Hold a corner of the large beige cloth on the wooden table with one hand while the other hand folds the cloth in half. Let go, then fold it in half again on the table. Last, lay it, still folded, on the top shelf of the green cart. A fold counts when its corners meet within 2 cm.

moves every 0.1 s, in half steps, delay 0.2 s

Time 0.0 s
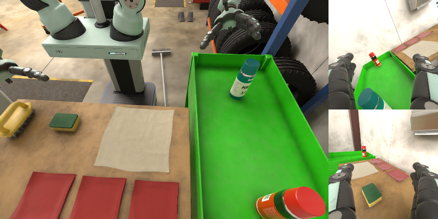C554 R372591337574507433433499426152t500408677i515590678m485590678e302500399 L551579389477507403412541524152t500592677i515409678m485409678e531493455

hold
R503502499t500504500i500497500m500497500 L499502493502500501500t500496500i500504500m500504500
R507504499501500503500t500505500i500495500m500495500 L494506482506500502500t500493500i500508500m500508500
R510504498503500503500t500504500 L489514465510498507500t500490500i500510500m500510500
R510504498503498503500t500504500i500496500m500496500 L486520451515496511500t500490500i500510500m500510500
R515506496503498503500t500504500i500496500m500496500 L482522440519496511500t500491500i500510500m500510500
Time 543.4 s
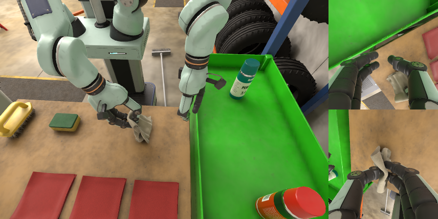C554 R462617326537593502407537495000t500491677i515508677m485508678e400514396 L513609329499599486452487413022t500523677i515478678m485478678e544525420

R452528499500500485500
R452526499502500486500
R453526497501500487500
R455524498500500489500
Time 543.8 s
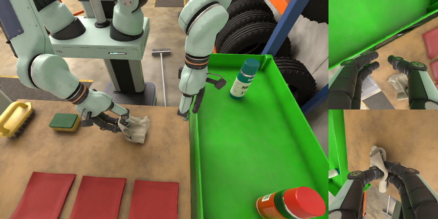C554 R452624326547588502412547495000t500491677i515508677m485507678e388511390 L513609329499599486452487413022t500523677i515478678m485478678e544525421

R457522499502500490500
R458518497501500492500
R462516497501500492500
R470512498501500494500
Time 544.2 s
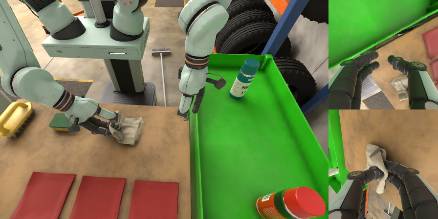C554 R443628325554584503416554495000t500491677i515508677m485507678e377512384 L513609329499599486452487413022t500523677i515478678m485478678e544525421

R480508500
R489504500
R497502501
hold
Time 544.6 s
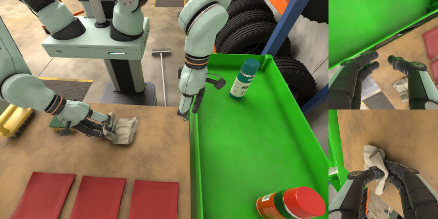C554 R438631325557582503418557496000t500491677i515508677m485507678e369513381 L513609329499599486452487413022t500523677i515478678m485478678e544525420

hold
hold
hold
hold
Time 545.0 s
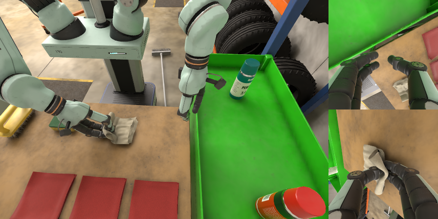C554 R438631325557582503418557496000t500491677i515508677m485507678e369513381 L513609329499599486452487413022t500523677i515478678m485478678e544525420

hold
hold
hold
hold
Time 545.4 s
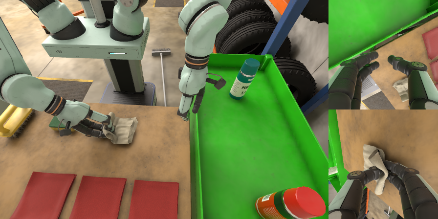C554 R438631325557582503418557496000t500491677i515508677m485507678e369513381 L513609329499599486452487413022t500523677i515478678m485478678e544525420

hold
hold
hold
hold
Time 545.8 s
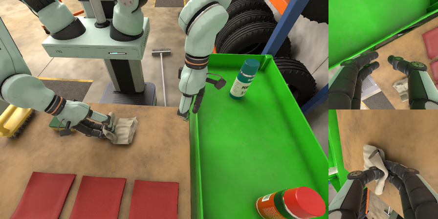C554 R438631325557582503418557496000t500491677i515508677m485507678e369513381 L513609329499599486452487413022t500523677i515478678m485478678e544525420

hold
hold
hold
hold
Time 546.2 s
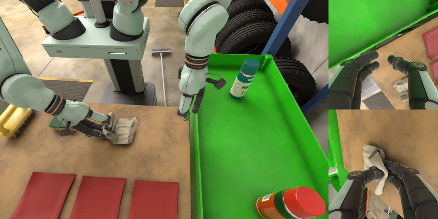C554 R438631325557582503418557496000t500491677i515508677m485507678e369513381 L513609329499599486452487413022t500523677i515478678m485478678e544525420

hold
hold
hold
hold
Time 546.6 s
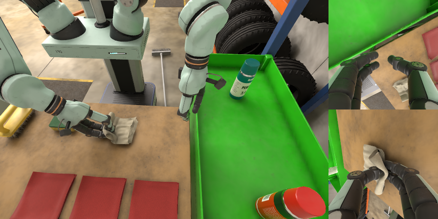C554 R438631325557582503418557496000t500491677i515508677m485507678e369513381 L513609329499599486452487413022t500523677i515478678m485478678e544525420

hold
hold
hold
hold
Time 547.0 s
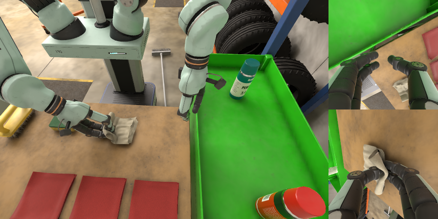C554 R438631325557582503418557496000t500491677i515508677m485507678e369513381 L513609329499599486452487413022t500523677i515478678m485478678e544525420

hold
hold
hold
hold
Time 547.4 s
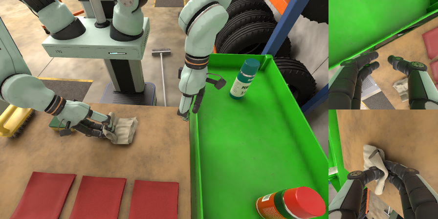C554 R438631325557582503418557496000t500491677i515508677m485507678e369513381 L513609329499599486452487413022t500523677i515478678m485478678e544525420

hold
hold
hold
hold
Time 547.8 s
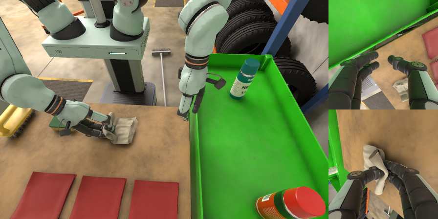C554 R438631325557582503418557496000t500491677i515508677m485507678e369513381 L513609329499599486452487413022t500523677i515478678m485478678e544525420

hold
hold
hold
R502498501t500529483i500480490m500479489
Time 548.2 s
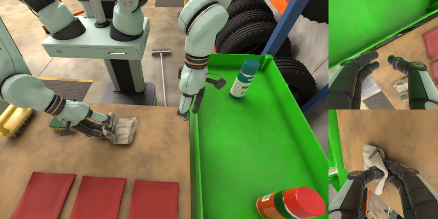C554 R438631325557582503418557496000t500491677i515508677m485507678e369513381 L513609329499599486452487413022t500523677i515478678m485478678e544525420

Rt500516490i500490494m500490494
R504496500t500491498i500511499m500511499
R504496500t500475500i500524501m500523500
R506496501t500470501i500528502m500528501
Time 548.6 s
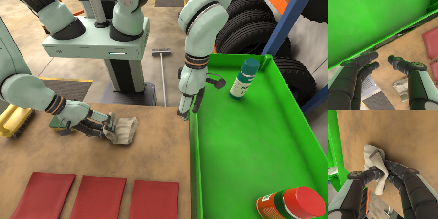C554 R438631325557582503418557496000t500491677i515508677m485508678e369513381 L513609329499599486452487413022t500523677i515478678m485478678e544525420

R504496500t500480501i500519501m500520501
R502502501i500516501m500516501
R500504500t500499500i500514501m500513501
R500504500500500500500i500513502m500513502
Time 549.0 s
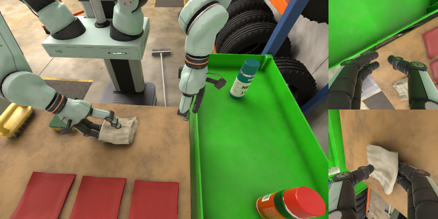C554 R440629325557582503418557495043t500463676i515529677m485529676e370512381 L513609329499599486452487413022t500523677i515478678m485478678e544525421

R500504500i500513502m500512502
R498500499m500512502
R494494499i500511502m500511502
R487486499i500509502m500509502
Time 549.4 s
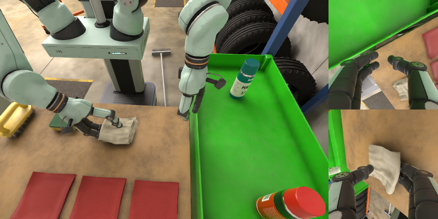C554 R441628325557582503418557495049t500463676i515535677m485535677e371512382 L513609329499599486452487413022t500523677i515478678m485478678e544525420

R483478499m500506502
R481470498500500500500i500498500m500498500
R478464499500500504500i500493499m500493499
R472454499500500511500i500492499m500492499
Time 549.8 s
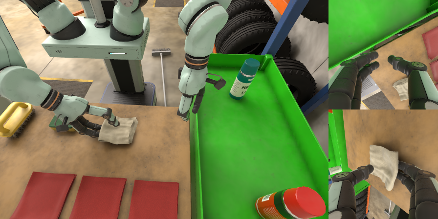C554 R438624325557582503418557496059t500463676i515544679m485544679e370509383 L513609329499599486452487413022t500523677i515478678m485478678e544525420

R468448499500500515500
R470450498500500515500
R477460499500500511500
R486478498499500506500
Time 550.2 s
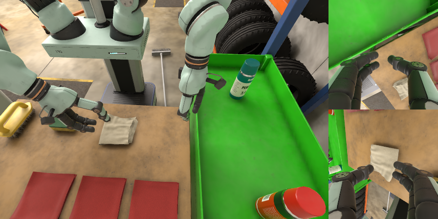C554 R432615324551586502414551496051t500463676i515536678m485537678e370502388 L513609329499599486452487413022t500523677i515478678m485478678e544525420

hold
hold
hold
R495500502 L487500505500504500500t500503500i500497500m500497500e502506501
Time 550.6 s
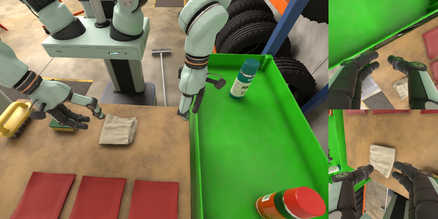C554 R429611324547588502412547495051t500463676i515536678m485536678e371499391 L513609329499599486452487413022t500523677i515478678m485478678e544525420

R487498501 L471502512500508500500t500507500i500493500m500493500e502504501
R474498500 L450506520499516497500t500509500i500491500m500490500e499500497
R464498502 L434508528500522496500t500510500i500489500m500489500e496496494
R457498503 L421510532500524496500t500507500e494496489
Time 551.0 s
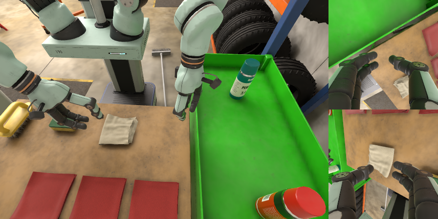C554 R427611324547588502412547495051t500463676i515536678m485536678e370499391 L509609331498599486449487415032t500528677i515474678m485474678e544525421

R456496501 L419510533499526497500e491496485
R456496501 L419512533501526498500e488498477
R460498502 L421516532502526496500e489504474
R470496500 L426518525502526496500e486510466
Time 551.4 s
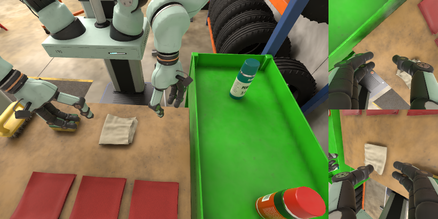C554 R419610324547588502412547495051t500463676i515536678m485536678e365496392 L492612337499599486434489426049t500536677i515465678m485465678e543524419

R482498501 L430522520503526499500e486514461
R491500501 L434524517503526499500e483516458
L435524515503524497500e482518455
L436524516503524497500e480520455
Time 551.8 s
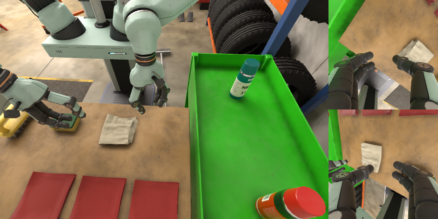C554 R413609325547588502412547495051t500463676i515536678m485536678e361495392 L477616342499599487421491440049t500536677i515464678m485465678e540526412

L442522514502522496500e478518456
L456518512501518498500
L470510509500512500500
L485504504
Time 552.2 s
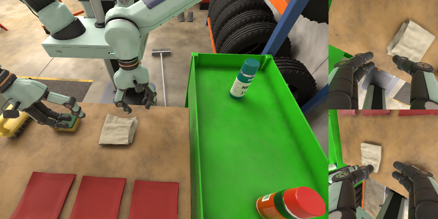C554 R413610324547588502412547495051t500463676i515536678m485536678e361495392 L464621345500599489412495454049t500536677i515464678m485465678e536529402

L495502502502502501500
hold
L501500498500500500500
hold
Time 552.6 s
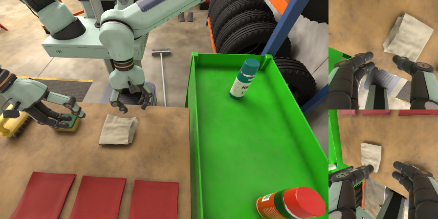C554 R413610325547588502412547495051t500463676i515536678m485536678e361495392 L461622346499599490410495457049t500536677i515464678m485465678e534531399

R502500501 Lt500501500i500499500m500499500
R504502502 L503498499500496500500t500505500i500496500m500496500
R507506505 L505498498502490501500t500508500i500492500m500492500
R511508509500502500500 L510500498504480500500t500510500i500490500m500490500
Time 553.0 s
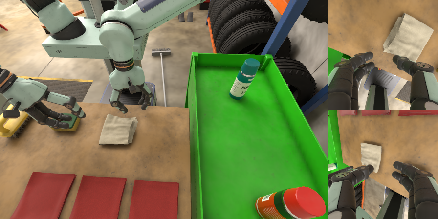C554 R413610325547588502412547495051t500463676i515536678m485536678e361495392 L461622346499599490410495457050t500537677i515464678m485464678e534531399

R517510512 L514500497507474499500t500511500i500489500m500489500e494484499
R520512513501504498500 L518500499507470499500t500511500i500489500m500489500e494486499
R522516514501504498500 L519500497507470499500t500511500i500488500m500488500e494486499
R524518515501504498500 L517500496507470499500t500511500i500489500m500489500e492486499
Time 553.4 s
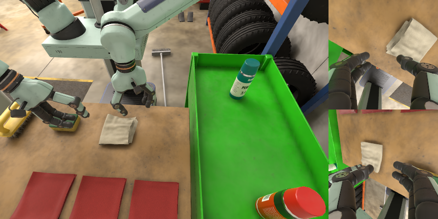C554 R416612326547588501412547496051t500463676i515536678m485536678e362495392 L464622345501600493417497444074t500549677i515452678m485453678e533528399

R522518514498504499500 L517500496507470499500e492486499
R522516516498504499500 L519498495507468499500e492486499
R523516517501504498500 L519498497507468499500
R523516517501504498500 L517500496507472499500
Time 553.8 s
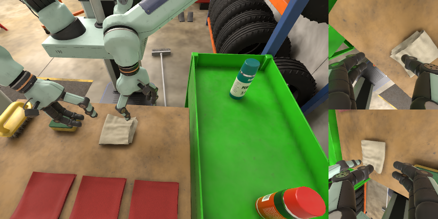C554 R420615329548588500412548499051t500463676i515536678m485536678e364496392 L467622345502600498430500428097t500561677i515441678m485441679e532525399

R522516514501504498500 L514504497507476499500
R522516514499504497500 L510508498504484500500
R520516513499504497500 L504514500502490501500
R518516510 L500516500500496500500
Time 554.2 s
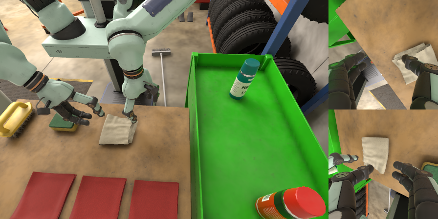C554 R425618332549587499413549502051t500463676i515536678m485536678e366496392 L471622344503600504447505415099t500562677i515440678m485440678e530523399

R517512507500502500500 L498516499
R515512504 L497516501e503518493
R513510501 L497518501
R511510500 L497516501
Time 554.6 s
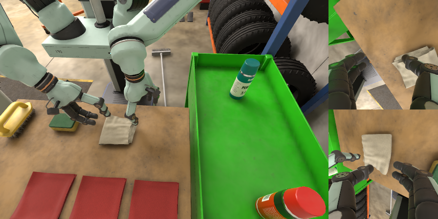C554 R430622335550587498413550504051t500463676i515536678m485536678e368497392 L471626344502600505451505413099t500562677i515440678m485440678e530524398

R511510500 L498514499
R510510502 L497512501
R508508501 L498512499
R506506501 L498510499
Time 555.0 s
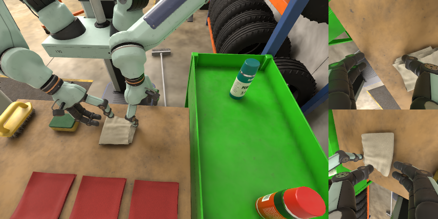C554 R432624335550587498413550503051t500463676i515536678m485536678e370499391 L471629344502600505451505413099t500562677i515440678m485440678e531527396

R504504500
L499502502
hold
hold
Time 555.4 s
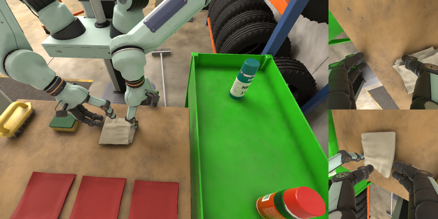C554 R433626335550587498413550504051t500463676i515536678m485536678e371500390 L471631344502600505451505413099t500562677i515440678m485440678e531528396

hold
R502500501 L500500500
R504500500
R507500499
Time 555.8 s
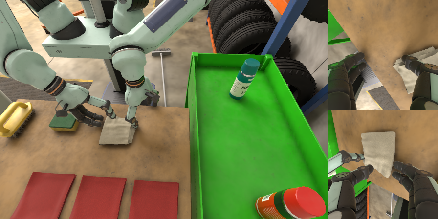C554 R433626335550587498413550504051t500463676i515536678m485536678e371500390 L471631344502600504451505413099t500562677i515440678m485440678e531528396

R509500499
R511500500
R512500498
R512500498
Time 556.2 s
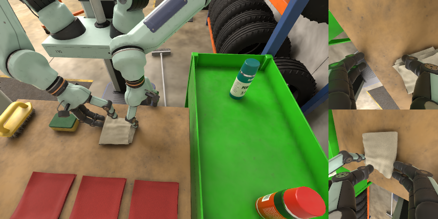C554 R435626335550587498413550504051t500463676i515536678m485536678e372500390 L471631344502600504451505413099t500562677i515440678m485440678e531528396

R512500498
R511498500
R511498500
R509500499
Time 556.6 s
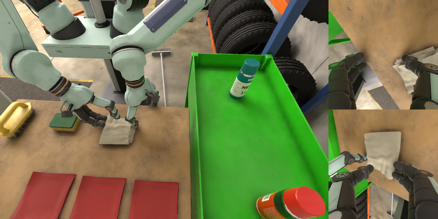C554 R437626334550587498413550504051t500463676i515536678m485536678e374501390 L471631344502600504451505413099t500562677i515440678m485440678e531528396

hold
R503500499
hold
hold
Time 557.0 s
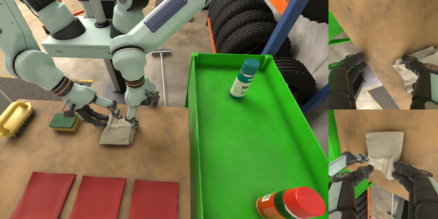C554 R439626334550587498413550504051t500463676i515536678m485536678e375501390 L471631344502600504451505413099t500562677i515440678m485440678e531528396

hold
R500496500
R500494500
R502488501
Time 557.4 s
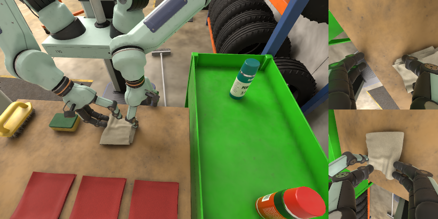C554 R439626334550587498413550504051t500463676i515536678m485536678e375502390 L471631344502600504451505413099t500562677i515440678m485440678e531528396

R502484501
R504484500
R510488498
R514494497
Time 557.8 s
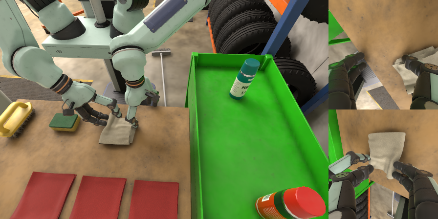C554 R440623334550587498413550504051t500463676i515536678m485536678e375500391 L471631344502600504451505413099t500562677i515440678m485440678e531528396

R514500497
R510506498
R507510499
R504512500
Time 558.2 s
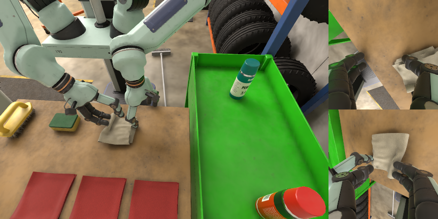C554 R442622334550587498413550504051t500463676i515536678m485536678e377500392 L471631344502600504451505413099t500562677i515440678m485440678e531528396

R503514499
R503514499
R503514499
hold
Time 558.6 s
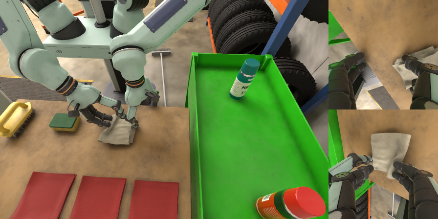C554 R443625334550587498413550504051t500463676i515536678m485536678e378502391 L471631344502600504451505413099t500562677i515440678m485440678e531528396

R500506500
hold
hold
hold
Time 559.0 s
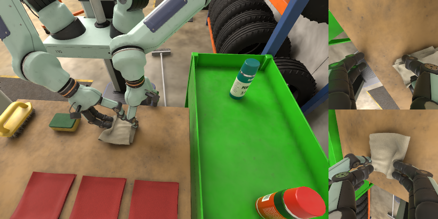C554 R443627334550587498413550504050t500463676i515536678m485536678e378503390 L471631344502600504451505413099t500562677i515440678m485440678e531528396

L500496500
L503490499
L505482498502500501500
L507478499503500503500
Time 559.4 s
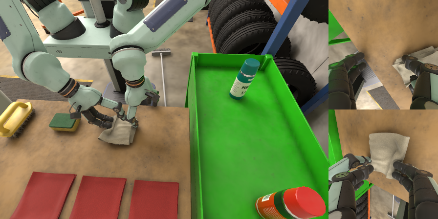C554 R443627334550587498413550504050t500463676i515535678m485536678e378504390 L471630344502600505451505413099t500562677i515440678m485440678e531528396

L509480495504498511500
L510486491507496518500e524522519
L511494489511496524500e532540518
Rm500499500 L510500487512496529500
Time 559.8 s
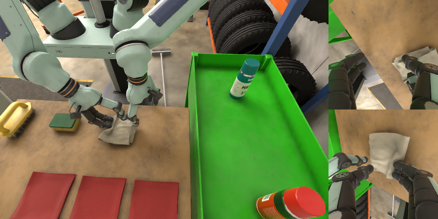C554 R443627334550587498413550504050t500463676i515535678m485536678e378504390 L472626344497600507451505413099t500562677i515440678m485440678e532526398

L507502488513494532500
L507504488514494532500
L508502486513494532500
L508502486513494530500
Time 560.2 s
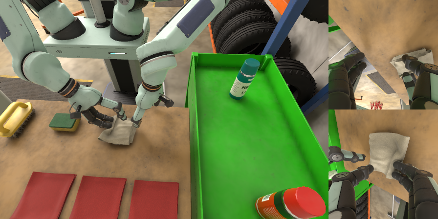C554 R443627334550587498413550504050t500463676i515535678m485535678e378504390 L474626341476596515454502411099t500562677i515440678m485440678e538535401

Rm500501500 L507504488513494530500e514560502
L507504488513496532500e510558498
L507504490512496529500e507550499
L504502491509496524500e507564499
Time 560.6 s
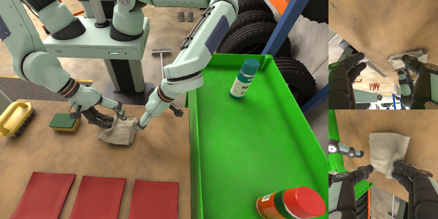C554 R443627334550587498413550504050t500463676i515535678m485535678e378504390 L475626339455586522457501410099t500562677i515440678m485440678e541546402

L503502493509496519500e508592501
L503502493508498517500e502600501
L504502495508498512500e497588501
L499498497506498511500e491588501
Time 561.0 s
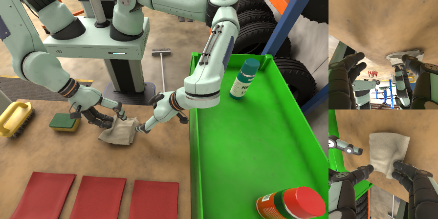C554 R443627334550587498413550504050t500463676i515535678m485535678e378504390 L475627337440576527459500409099t500562677i515440678m485440678e543561402

L496498498504500511500e481606498
L502502496504498511500e471614496
L506508496e475584498
Le486538498
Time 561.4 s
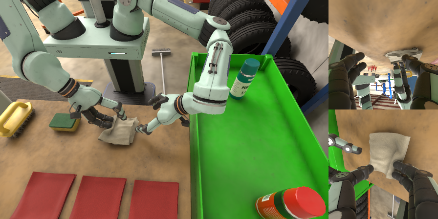C554 R443627334550587498413550504050t500463676i515535678m485535678e378503390 L475626336434569529460500408099t500562677i515440678m485440678e541581403

hold
hold
hold
hold
